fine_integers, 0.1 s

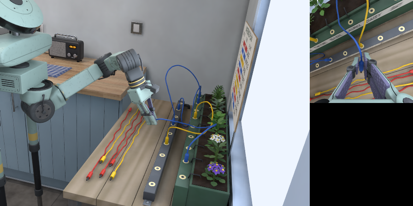R 731 -55 126, 44 3 -90, -40 -89 -22, 11. Base. Camera 849 -1045 628, -11 91 -40, 98 16 10
73063,-5484,12596,-28553,6876,-6584,1115,0,0,0

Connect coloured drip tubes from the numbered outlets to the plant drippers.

73298,-12304,12996,-28238,5185,-9341,36,-4,5,0
